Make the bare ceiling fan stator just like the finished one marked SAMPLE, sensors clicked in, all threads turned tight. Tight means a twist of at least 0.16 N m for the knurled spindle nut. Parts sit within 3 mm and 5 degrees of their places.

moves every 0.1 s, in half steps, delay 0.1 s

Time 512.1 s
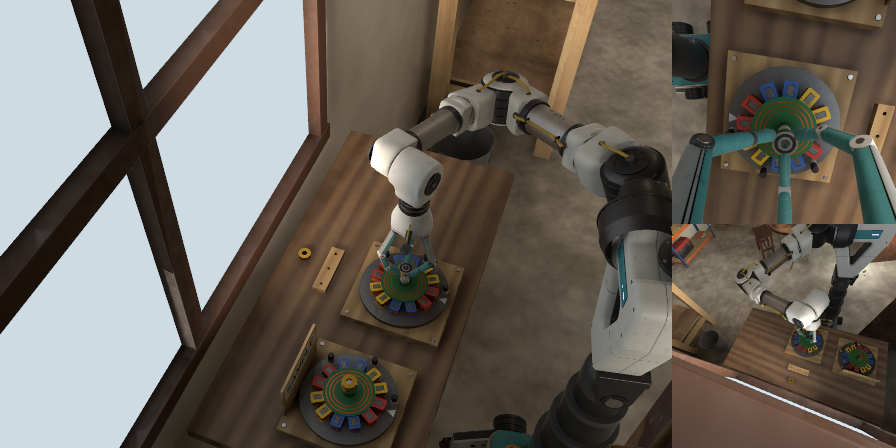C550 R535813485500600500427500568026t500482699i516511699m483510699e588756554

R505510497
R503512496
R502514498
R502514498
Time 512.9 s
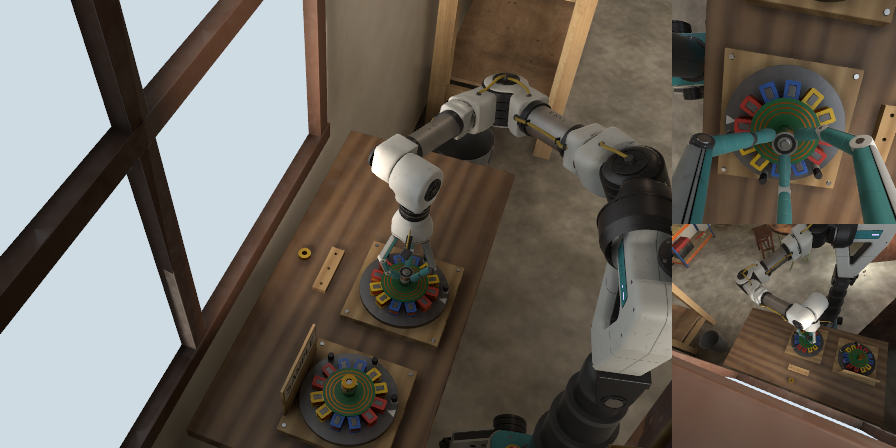C550 R535818485500600500427500568026t500482699i516511699m483510699e589757554

Rm514493495
hold
hold
R502500498t500506498i491496497m511494496
Rt500502499i497498499m504498499
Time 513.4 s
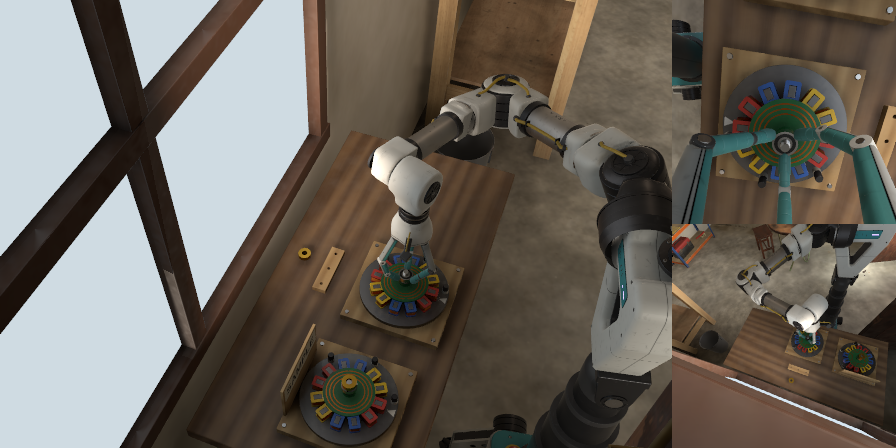C550 R535819484500600500427500568026t500482699i516511699m483511699e589758554

Rt500499500i501500500m499500500
R502496498t500499500i501501500m499501500
Rt500498500i501501500m498501500
R500490498t500498500i502501500m498501500
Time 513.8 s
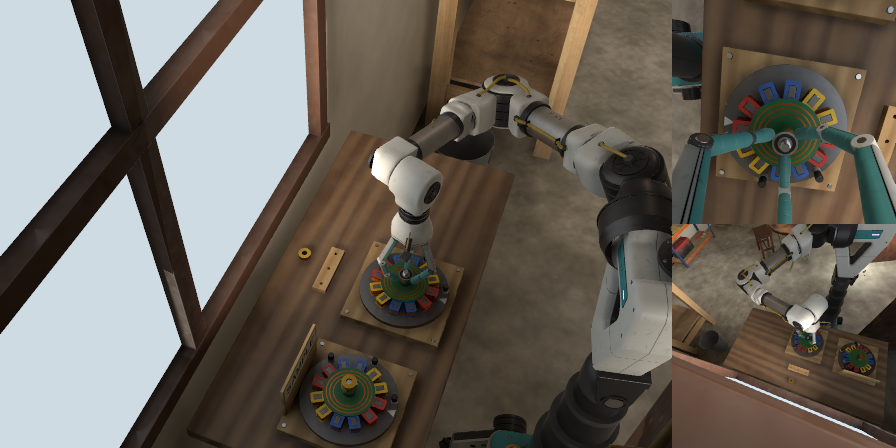C550 R535819485500600500427500568030t500480699i518512699m481512700e589758554

R498470500t500494500i505503500m496502500
R487448504500498500500t500494500i504502500m496502500
R454434522500492502500i503501500
R415434540500488502500
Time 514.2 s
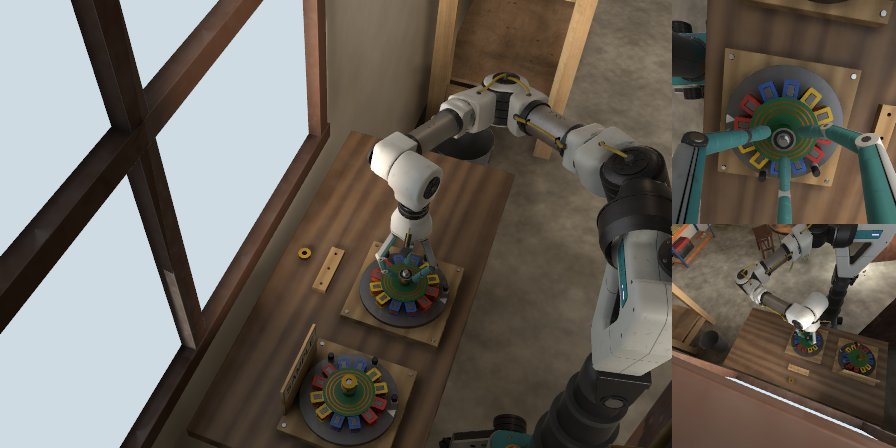C550 R533813486500600500426500567041t500473699i523514699m477514700e587756554

R378450559500484500500
R356468572500482500500i501500500
R345484578502482500500
R342494582502482500500
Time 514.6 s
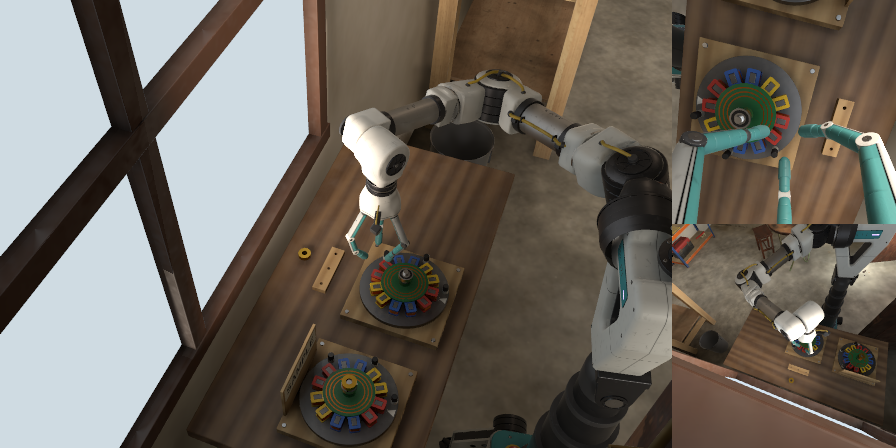C550 R513807495500600500420500561041t500473699i524514699m477514700e580753550

R343506580502482502500
R347524579502482502500
R367552567502482502500
R393576555502484502500
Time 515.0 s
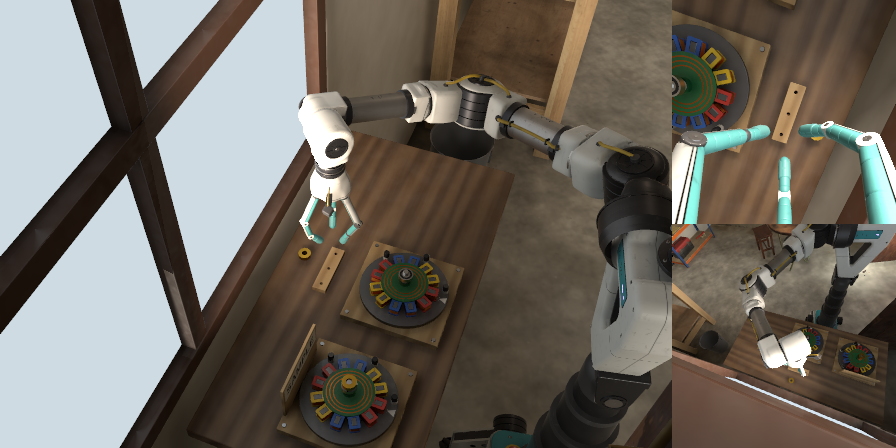C550 R490810507501600499415501553042t500473699i524514699m477514700e570751543

R426590538502486502500
R454594524502488502500
R474582512
R487564504
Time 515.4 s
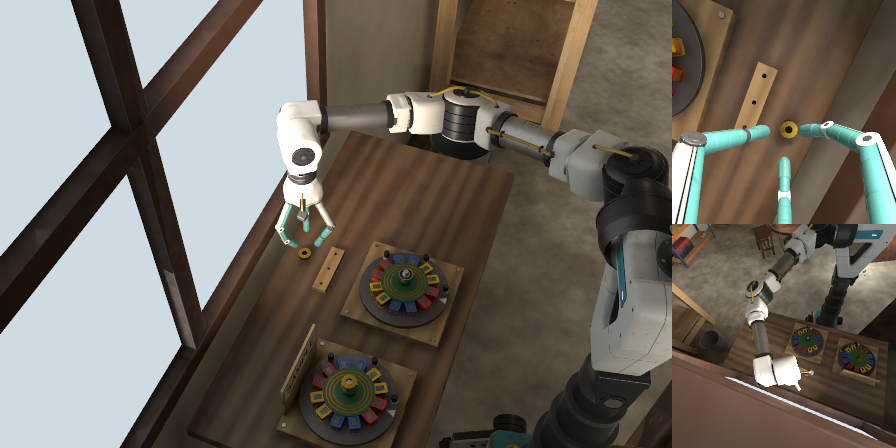C550 R480822512501600499412501548042t500473699i524514699m477514700e565754539

R496542501
R500522500502500502500
hold
R502500498
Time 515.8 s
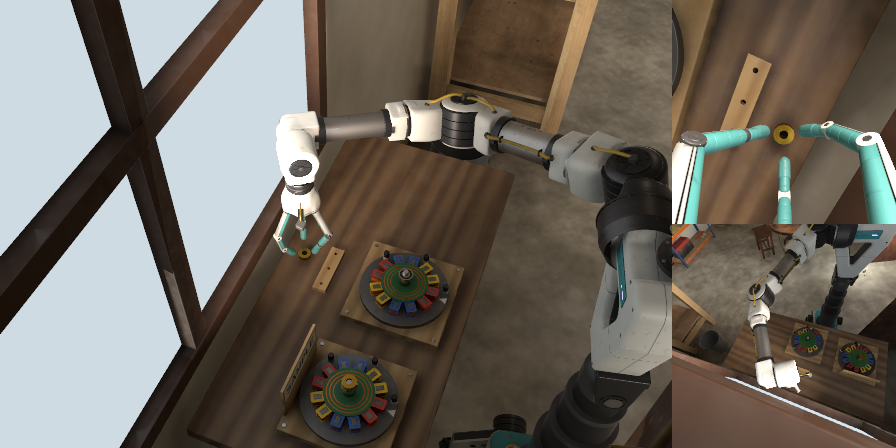C550 R479829513500600500411500546042t500473699i524514699m477514700e565757537

hold
hold
R503510496
R503524496
R503536496
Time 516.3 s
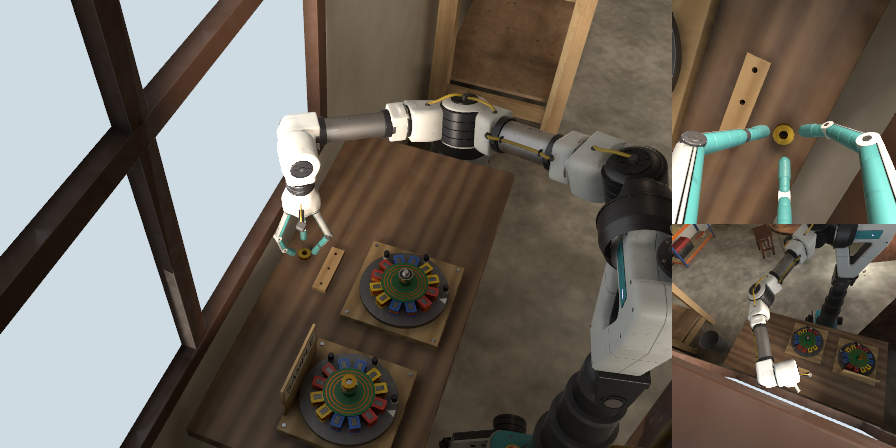C550 R479831512500600500411500547042t500473699i524514699m477514700e565757537

R502538498
R500526498
R500514498
hold
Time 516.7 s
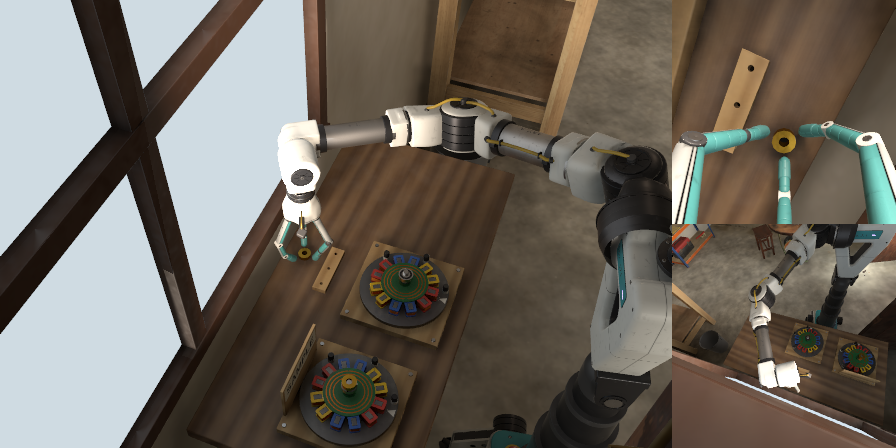C550 R479836513500600500412500547042t500473699i524514699m477514700e565759537

hold
hold
hold
R502498498t500504501i496498501m504497500
R502500498498500500500
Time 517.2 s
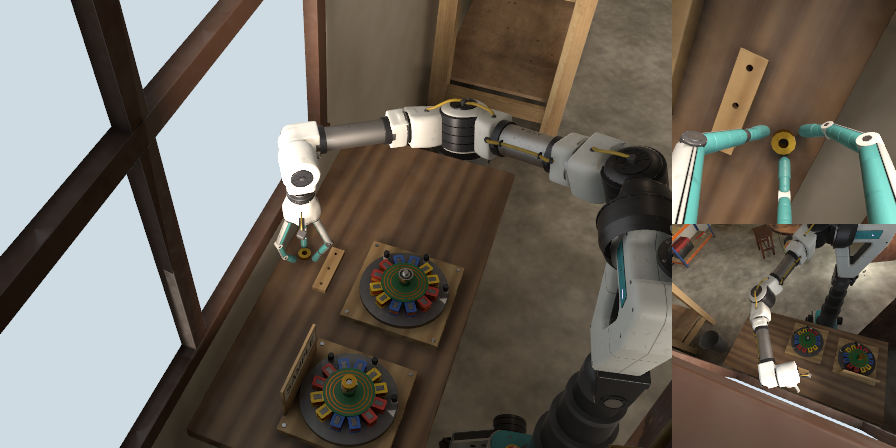C550 R479836513500600500412500547040t500474699i523513699m477514700e565760537

Rt500504500i496498500m504497500
Rt500506500i495497500m505497500
Rt500506500i495497500
Rt500505500i495497500m505497500
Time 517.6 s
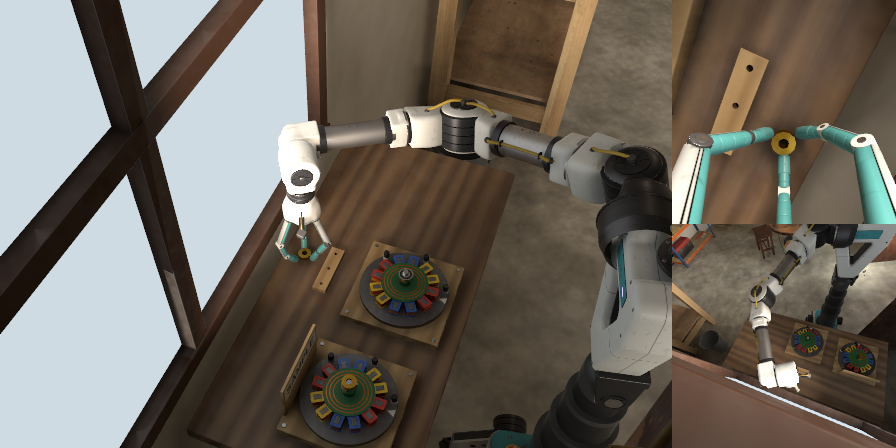C550 R479836513500600499412500547027t500481700i517510700m482510700e565760537

Rt500500499i495497500m501500500
Rt500505498i495497498m505497498
Rt500509497i490494496m510494496
Rt500512497i487493495m514492495
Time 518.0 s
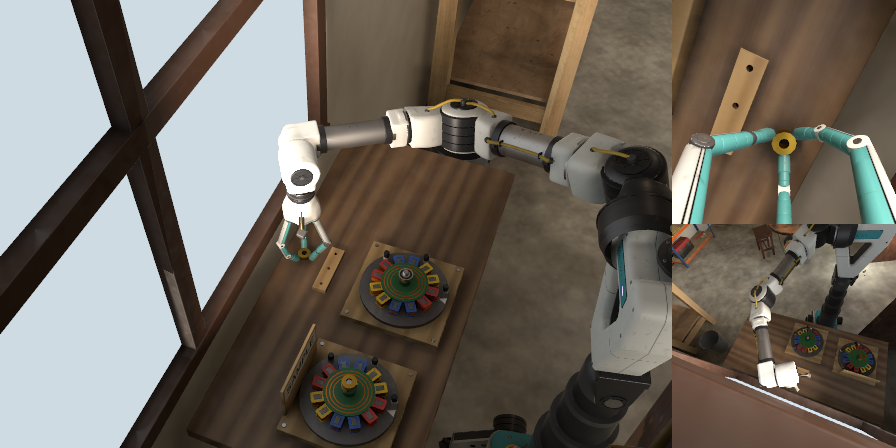C550 R479836513500600499412500547025t500481699i516510700m483510700e565760537

Ri487492495
R505494497t500510497
R513476494500496500500
R526452488500488500500
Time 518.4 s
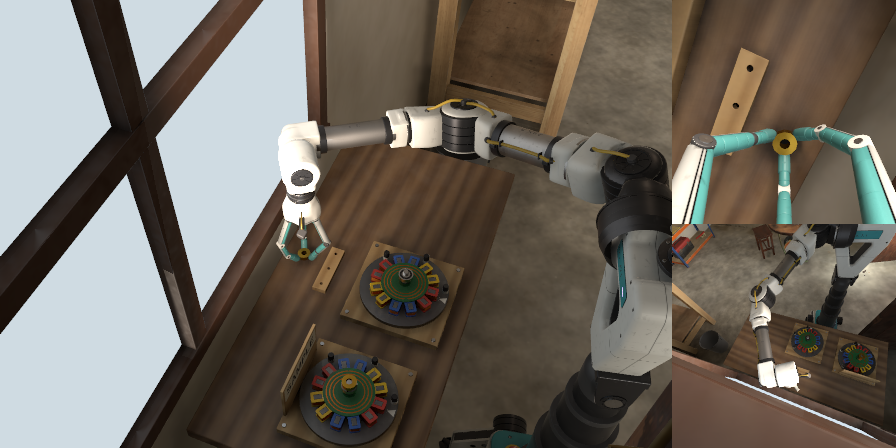C550 R479836512500600499411500546024t500483699i516510700m484510699e566760537

R557430472500470500500
R590418455500452500500
R622422437500438500500
R642430426500430500500
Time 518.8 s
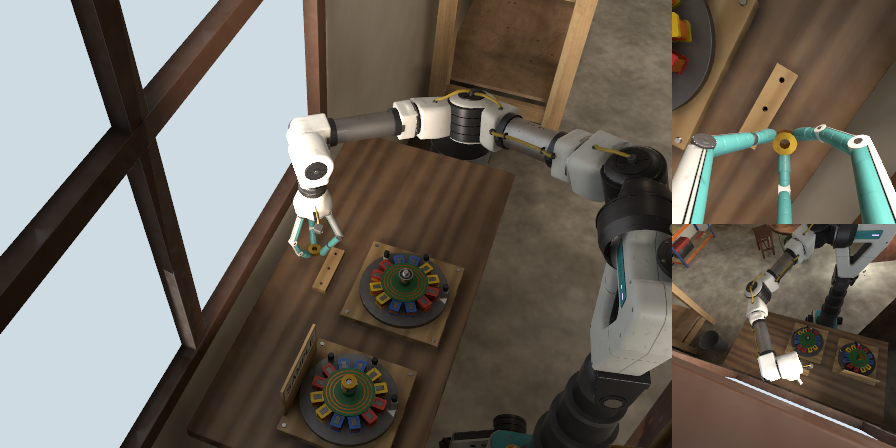C550 R487827509500600499405500532024t500483699i516510700m484510699e569757541

R655440420500426500500
R658448418500424498500
R653452421500428498500
R642458426500432498500
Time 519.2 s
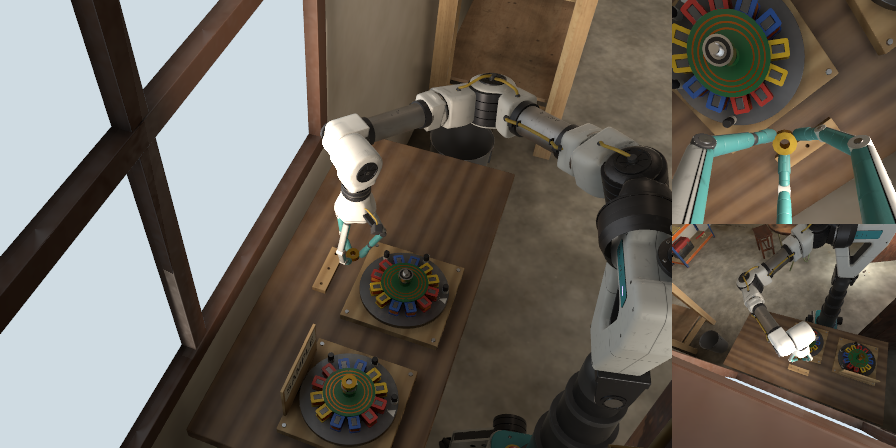C550 R513817496499600500401499490024t500483699i516510700m484510699e582754551

R625464435500442498500
R607470445500454498500
R583480456498470498500
R562490467
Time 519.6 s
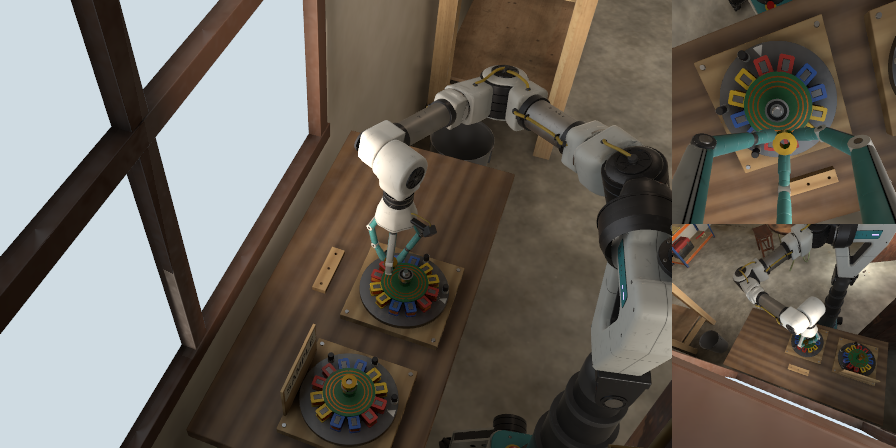C550 R530813488499600500407499464024t500483699i516510700m484510699e587752554

R538496477
R520498487
hold
R505498497500500498500
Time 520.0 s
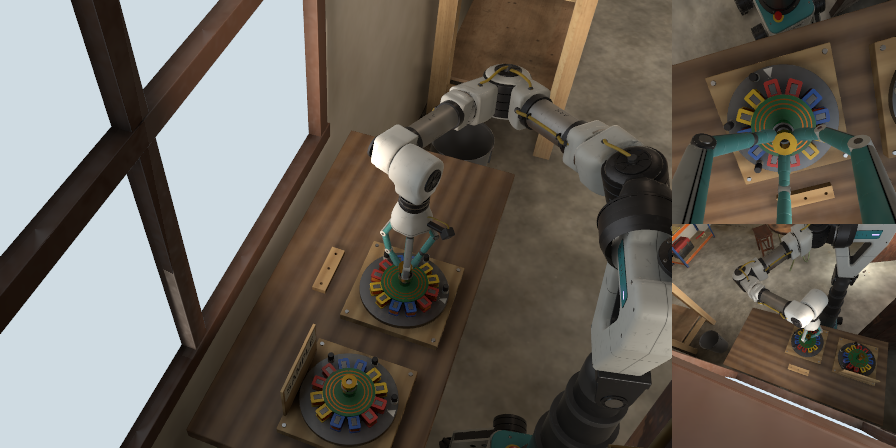C550 R535812485499600499408499461024t500483699i516510700m484510699e588752555

hold
hold
hold
R502498498
R504500499
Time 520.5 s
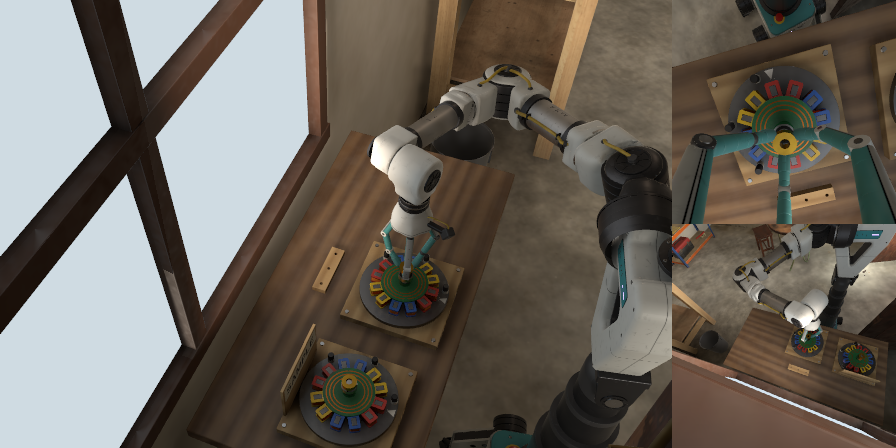C550 R535812485500600499408500461024t500483699i516510700m484510699e588752555

R504504499
R504510499
R502512498
hold
hold
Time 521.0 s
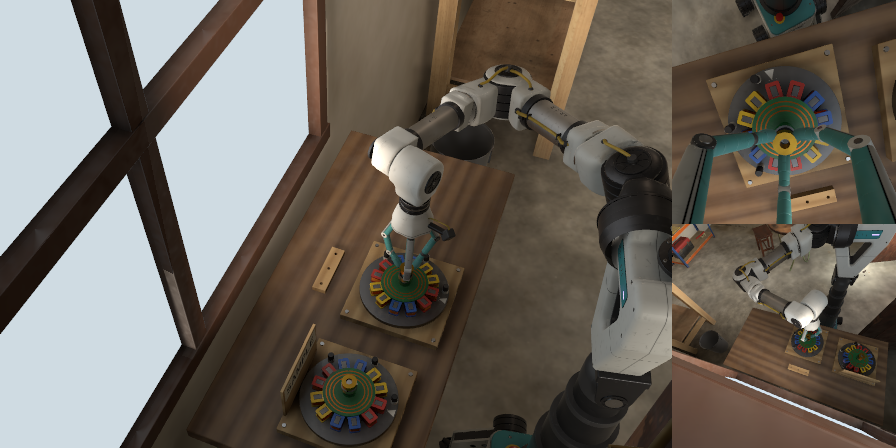C550 R535814485500600499408500461024t500483699i516510700m484510699e589753555

hold
hold
hold
R503498496500510500500
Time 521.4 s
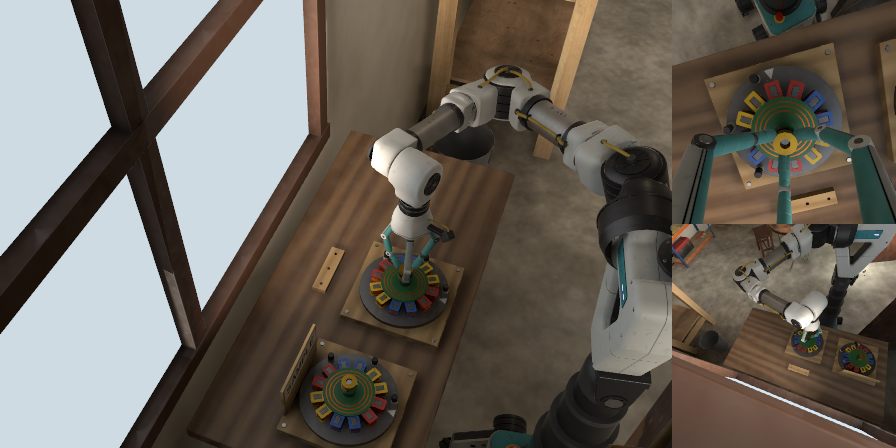C550 R535815485500600499408500461024t500483699i516510700m484510699e589753555

R501498496500524500500
R501498496500548500500
R501498496502572500500
R501498496502602500500
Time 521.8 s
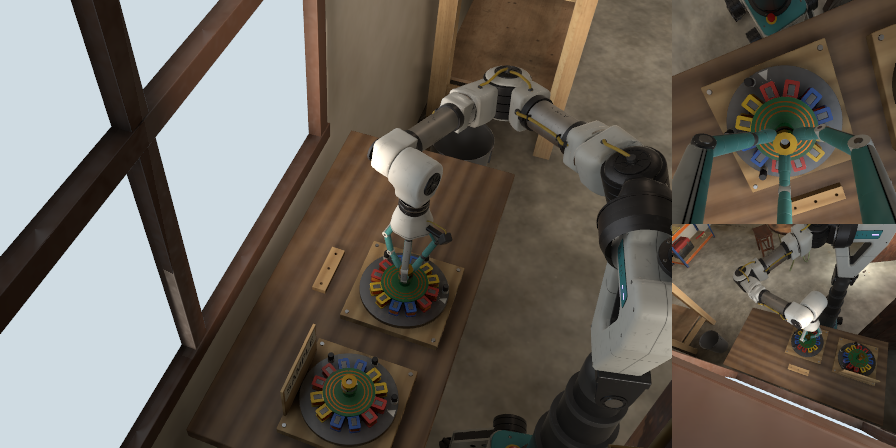C550 R535815485500600499402500479024t500483699i517509700m484510699e589753555

R501498496502626500500
R501498496500642502500
R501498496500650502500
R501498496500654502500t500509498i486494495m511492496
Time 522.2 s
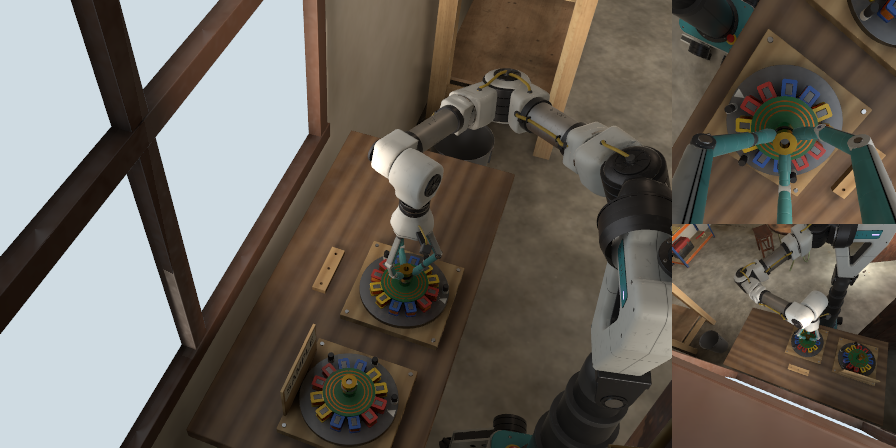C550 R535815485499600500411500546024t500483699i517509699m484510699e589755554

R501498496500656500500
R501498496500656500500
R500498498502656500500
R500498498502656500500
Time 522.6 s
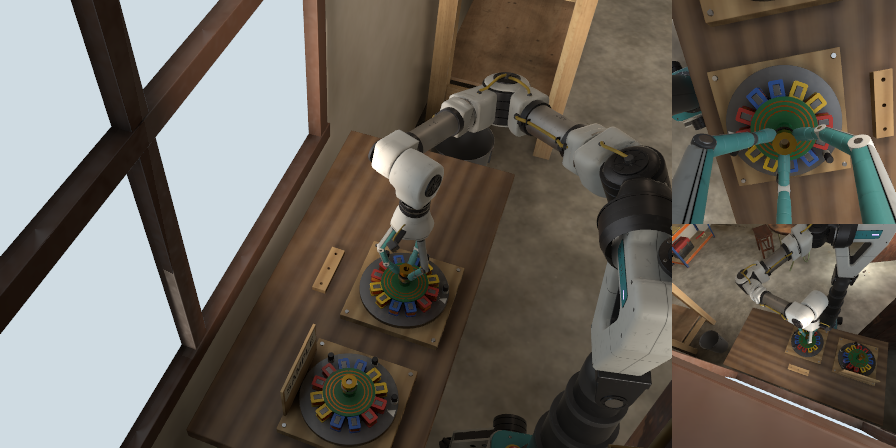C550 R535815485500600500472500596024t500482699i516509699m484509699e588757554

R500498498502656500500
R502498498502656500500e504508501
R502498498502656500500
R502498498502656500500
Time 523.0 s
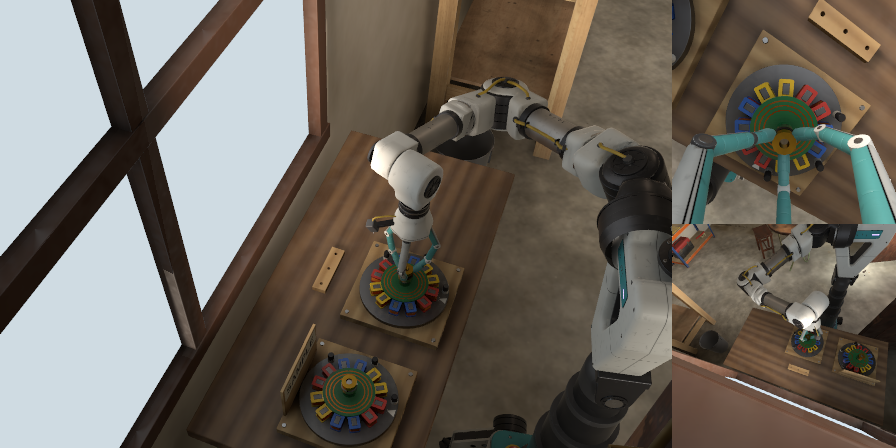C550 R535815485500600501541499591024t500482700i516509699m484509699e588759553

R502498498500658500500
R502498498500656502500e507494505
R502498498502656500500
R502498498502656500500
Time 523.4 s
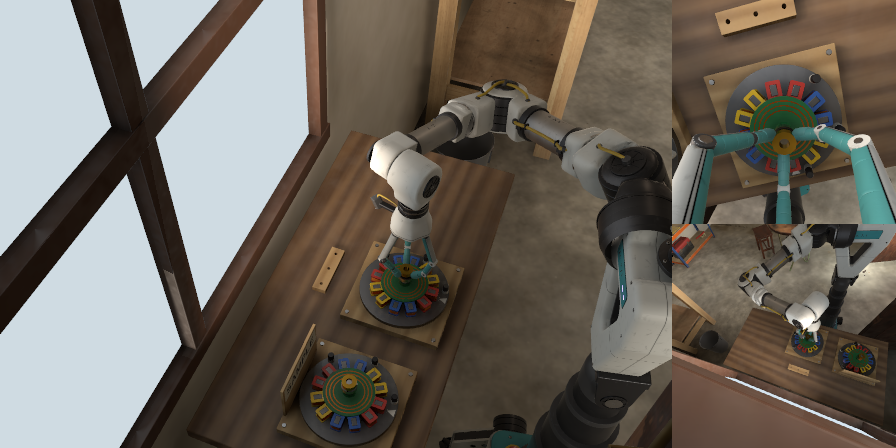C550 R535815485500600501597499522024t500482700i516509699m484509699e588760553

R502498498502656500500e506502503
R502498498500656500500
R502498498500656500500
R502498498500656500500e508498503
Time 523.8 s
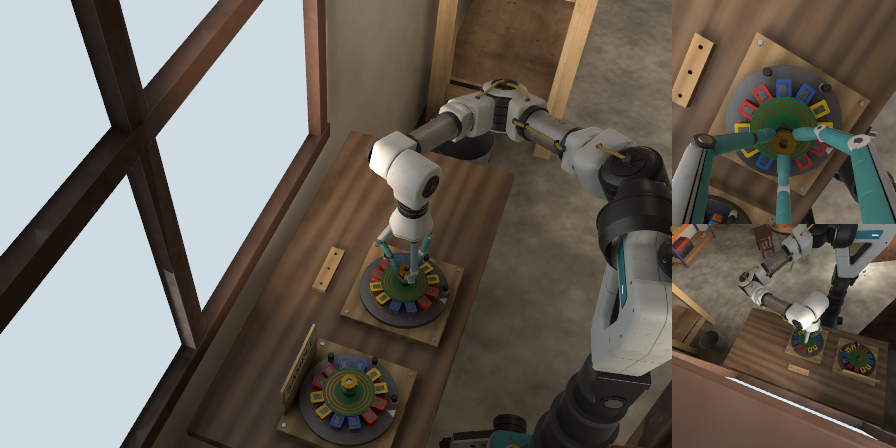C550 R535815485501600500588500453024t500482700i516509699m484509699e588760553

R502498498502656500500e507490507
R504498499502656500500
R504498499500656500500
R504498499500656500500
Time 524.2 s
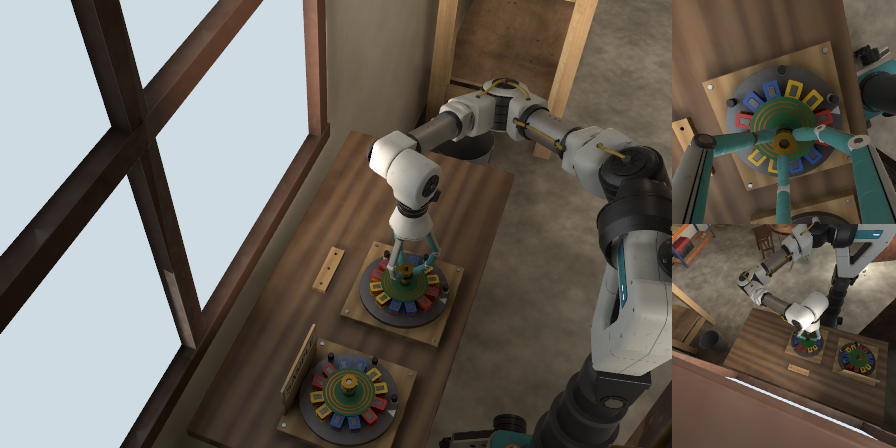C550 R535815485501600500527500404024t500482700i516509699m484509699e588760553

R502498498500650500500
R503498496500612500500i488492495m513493495
R503498496500568500500
hold
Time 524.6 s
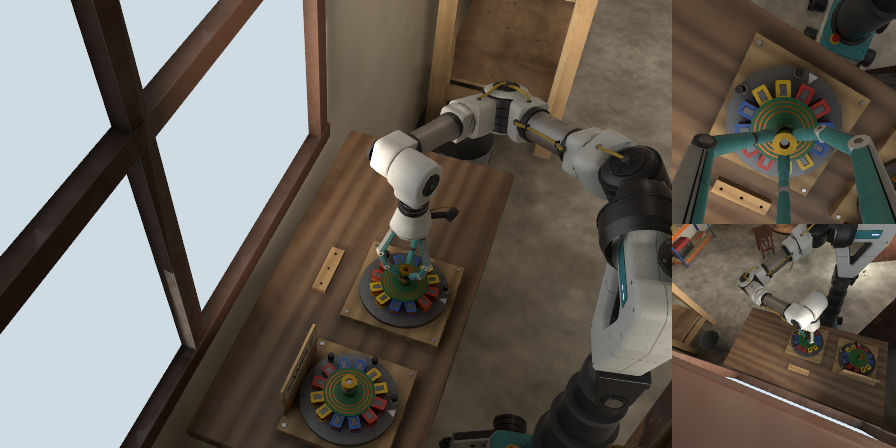C550 R535815485500600499454500411024t500483700i516509699m484509699e589762552

hold
hold
hold
R503498496500498500500t500507498i490495497m510495497
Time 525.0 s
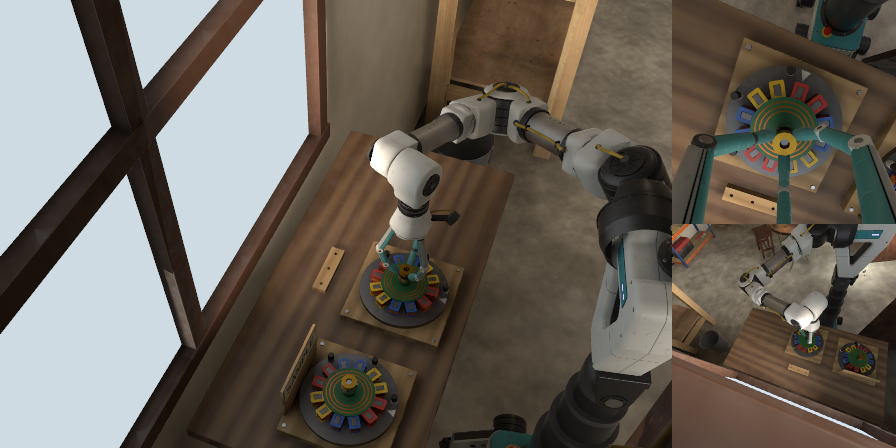C550 R535815485500600499449500414024t500483700i516509699m484509699e589762552

R503498496500492500500t500502499i497498499m503498499
R503498496500480500500t500499500i501500500m499500500
R503498496500462500500t500499500i501500500m499501500
R503498496500426500500t500498500i502501500m499501500
R503498496500390500500t500498500i502501500m499501500
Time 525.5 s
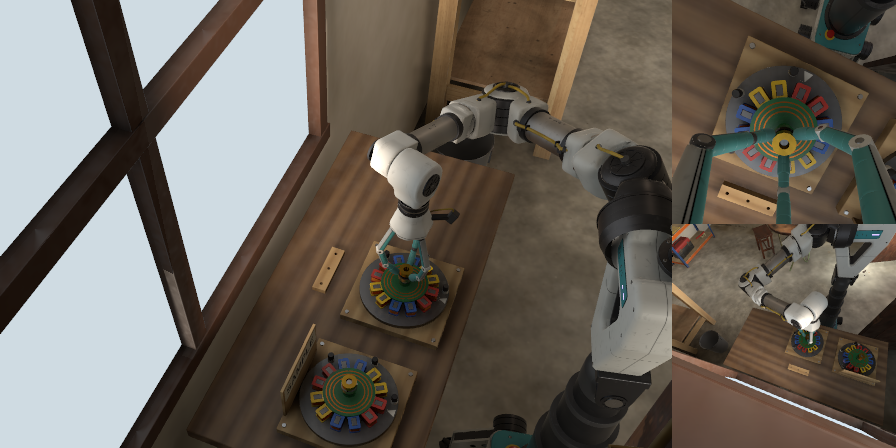C550 R535815485501600499459500409028t500481700i517510699m481510699e589762552

R501496496500362502500t500496500i503502500m498502500e505480509
R501496496500348502500i502501500m498501500
R502498498500342502500
R502498498502340502500t500499500
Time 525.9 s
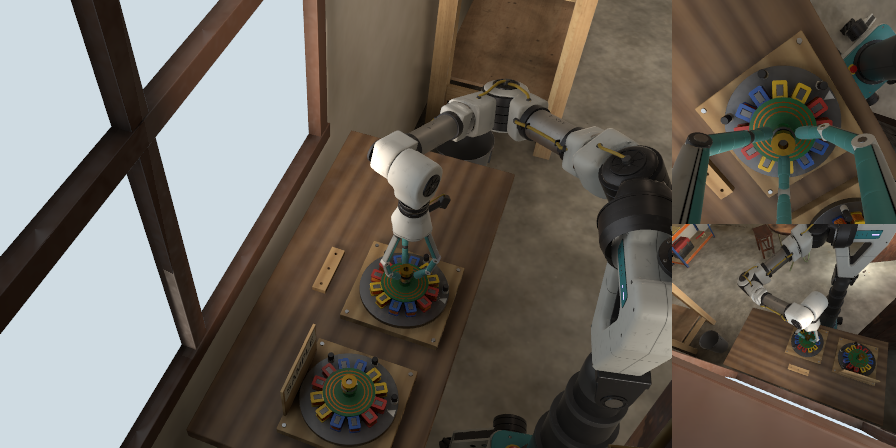C550 R535815485500600500517500401034t500477700i520512699m480512700e589760553

R502498498502338500500
R500498498500338500500
R500498498500338500500
R500498498500340500500
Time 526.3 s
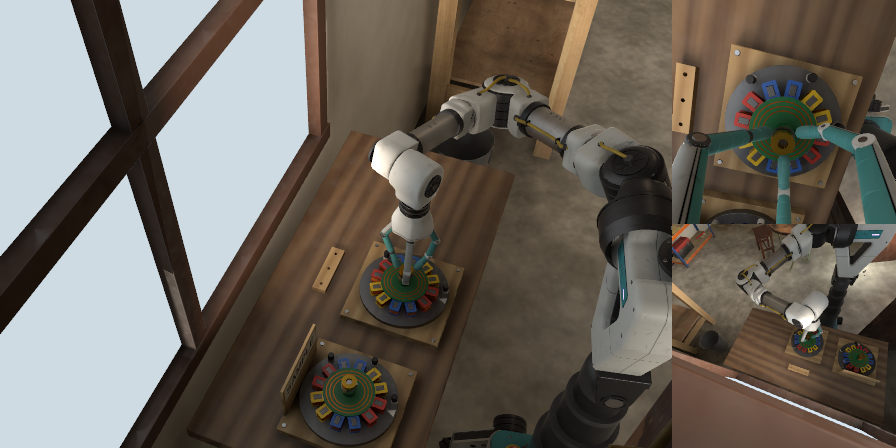C550 R535815485500600500590500456035t500476700i520512699m479512700e588757554

R502498498500340500500
R503498496500340500500
R503496496500338500500e507480509
R503496496500338500500
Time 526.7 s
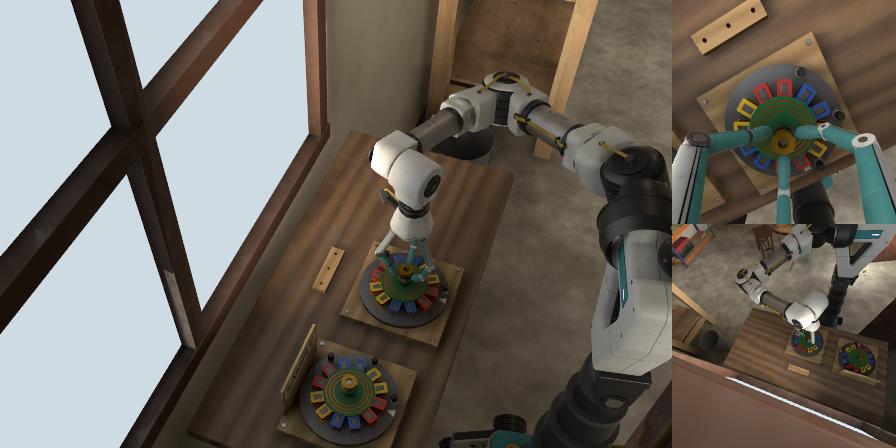C550 R535815485500600500593500537035t500476700i520512699m479512700e588756554

R502498498500338500500
R500498498500338500500
R500498498500338500500
R500498498500338500500
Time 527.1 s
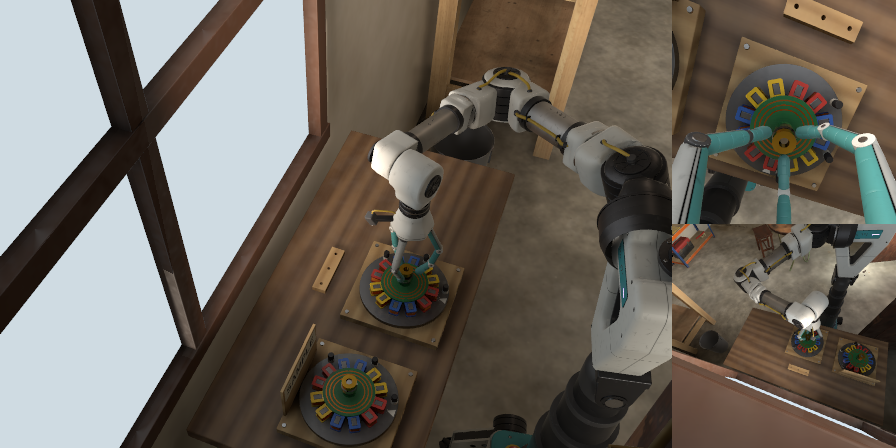C550 R535815485500600500533500594035t500476700i520512699m479512700e588753554

R503496496500340500500
R503498496500340500500
R503498496500340500500
R500498498500338500500
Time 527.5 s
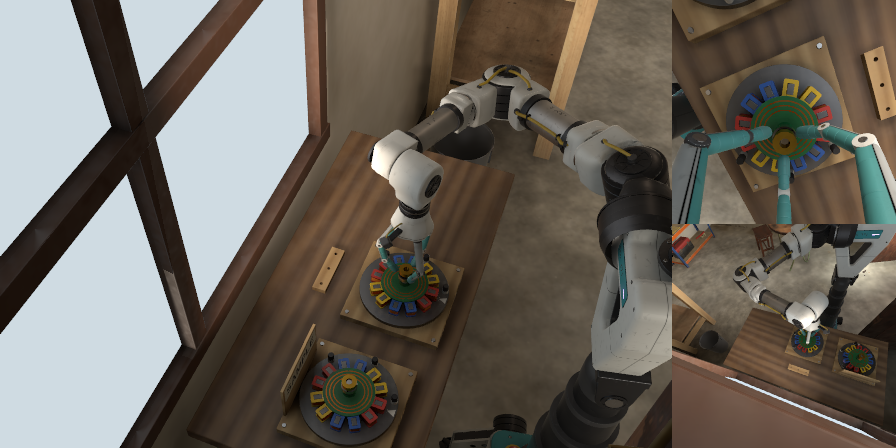C550 R535815485500600500452500588035t500476700i520512699m479512700e588752555

R500498498500338500500
R500498498500338500500
R502498498500338500500e505484505
R502498498500346500500
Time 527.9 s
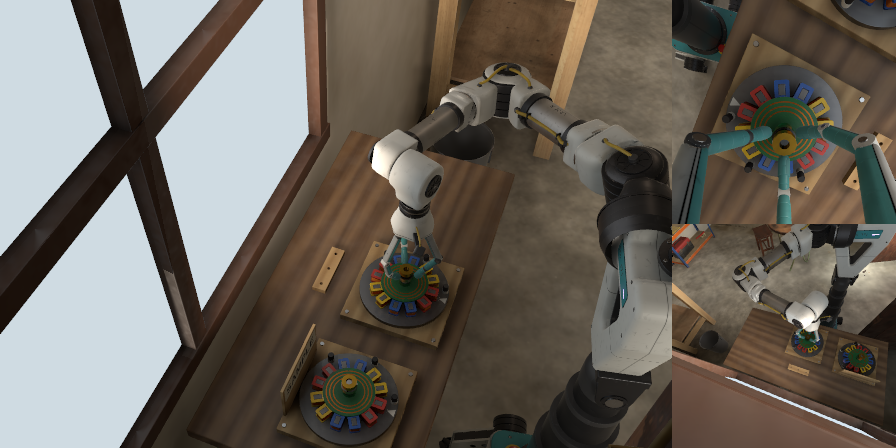C550 R535815485500600500403500523035t500476700i520512699m479512700e588751555

R502496498500386500500
R503498496500432500500
hold
hold
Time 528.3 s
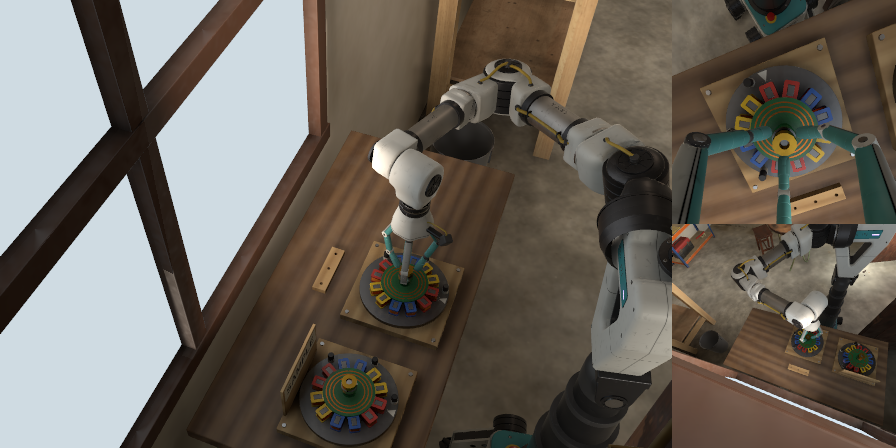C550 R535815485500600500406500467035t500476700i520512699m479512700e588749555

hold
hold
R500498500500502500500t500503500i498499500m503499500
R500498500500504500500t500505500i496498500m504498500
R500498500500506500500t500505500m504498500
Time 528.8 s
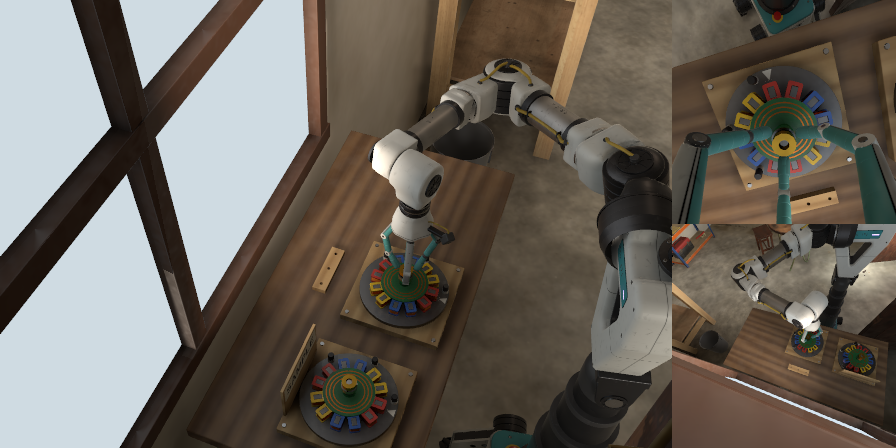C550 R535815485500600500407500463032t500478700i519511699m481511700e588749555

R500496498502510500500t500505500i496498500m504497500
R500496498502520500500t500505500i499500500m500499500
R500496498502536500500t500503498i495497498m504497498
R500498498500574500500t500507497i490494496m510494496
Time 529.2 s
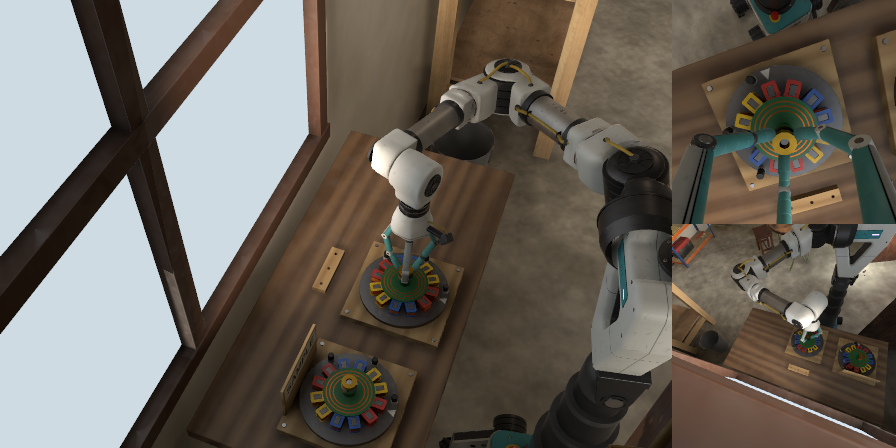C550 R535815485500600500406500467026t500482700i517510700m483510700e588749555

R501498496500610500500t500510496i486493495m513493495
R503498496500638500500m511494496
R503496496500652502500
R501496496500658502500
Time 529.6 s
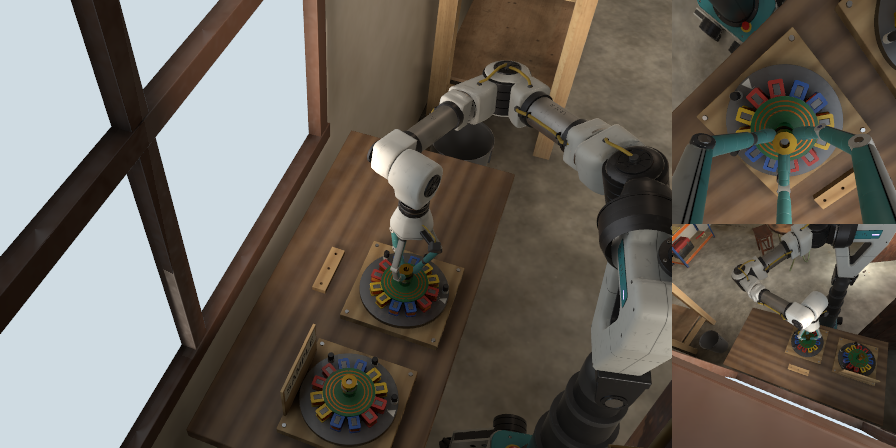C550 R535815485500600500403500523024t500482699i517509699m484509699e588751555

R500496498500660502500e506504501
R500498498500660500500
R500498498500660500500
R500498498502660500500
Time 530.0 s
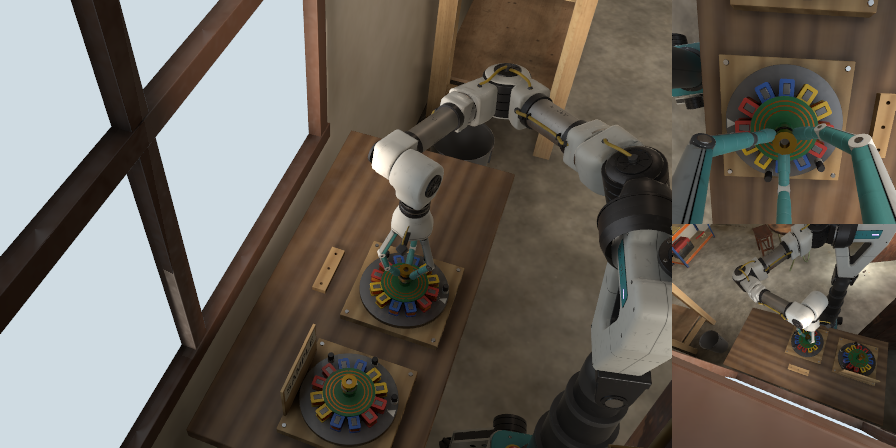C550 R535815485500600500442500582024t500482699i517509699m484509699e588752555

R500496498502660500500
R500496498502660500500
R500498500502660500500
R500498500502660502500
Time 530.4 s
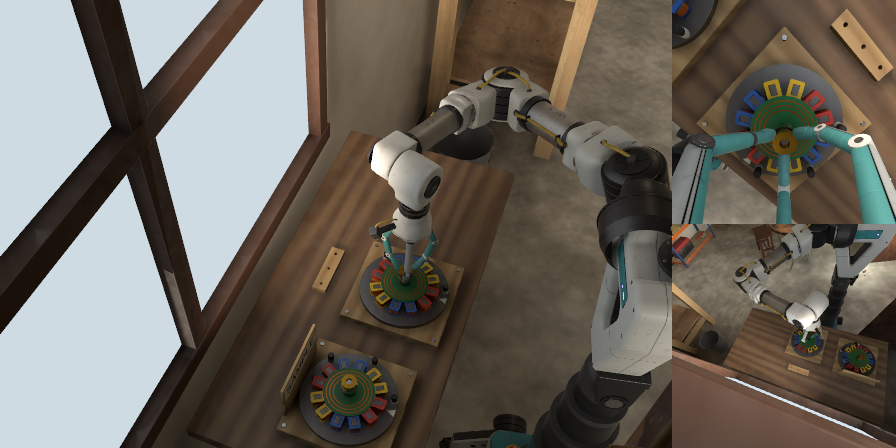C550 R535815485500600501522499598024t500482699i517509699m484509699e588754554

R500498500502662502500e506506501
R502496500500662502500
R502496500500662500500
R502496500500660500500m512496497
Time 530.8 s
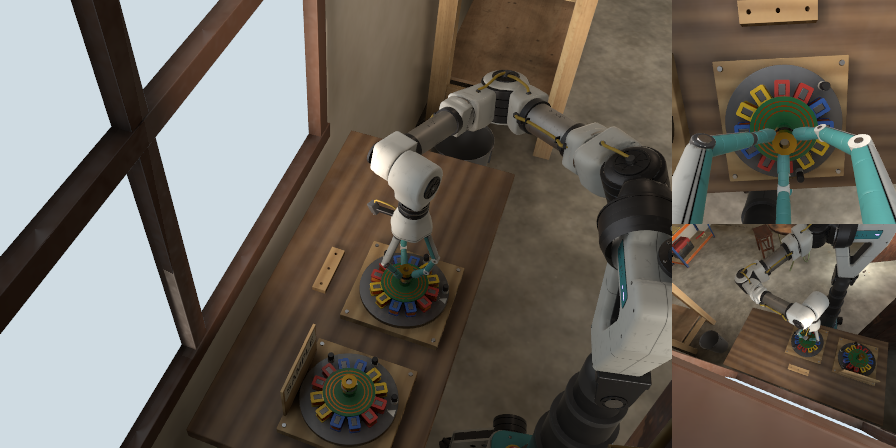C550 R535815485500600501592500540024t500482699i516509699m484509699e588756554

R502498500500660500500
R502498500502660500500
R504498499502660500500
R504498499502660500500
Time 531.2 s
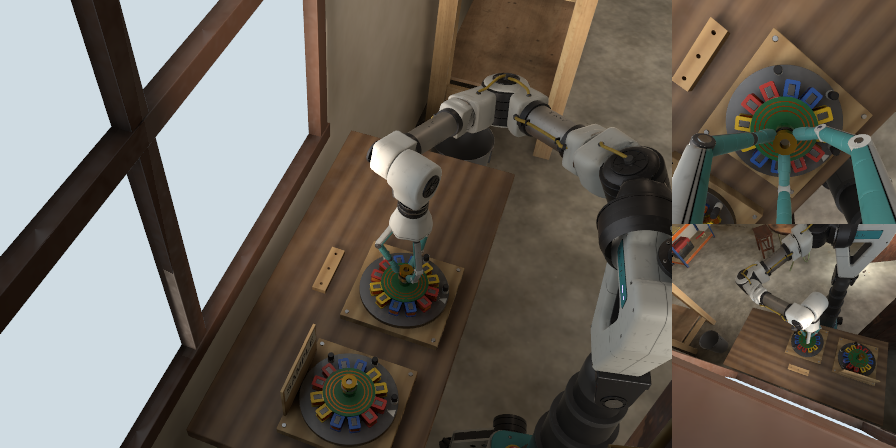C550 R535815485500600500591500458024t500483699i516509699m484510699e588758553

R504498499500660500500
R504498499500660500500e508508501
R504496499500660500500
R504496499500660500500
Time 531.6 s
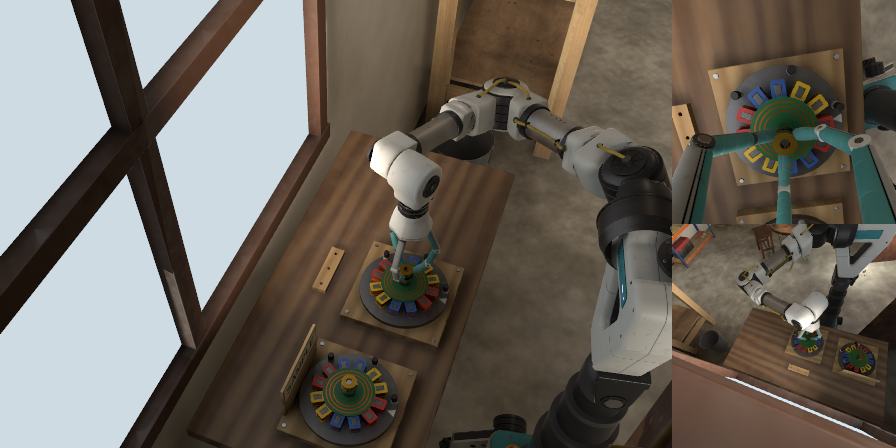C550 R535815485500600500530500405024t500483699i516509699m484510699e589760553

R503498496500654500500
R503498496500614500500
R503496496500570500500
Rt500508498i486495495m512494496
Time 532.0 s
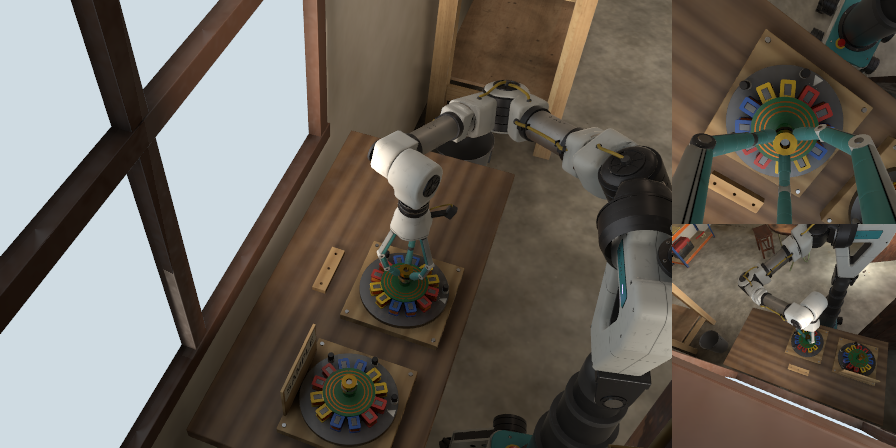C550 R535816485500600500463500407024t500483699i517509699m484510699e589761553

hold
hold
hold
R503496494500496500500t500506498i490495496m509496497
